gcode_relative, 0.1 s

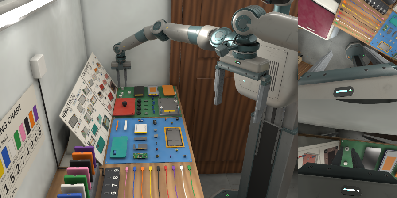R 206 -951 37, 0 0 -100, -78 63 0, 33. L 499 153 426, 0 0 -100, 0 -100 0, 128. Base. Camera 1152 577 843, -54 -70 -46, -79 62 -2

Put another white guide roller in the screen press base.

T1 G91 G1 X0.1 Y-0.3 Z-4.8
T2 G91 G1 X0.3 Y-0.2 Z-0.1
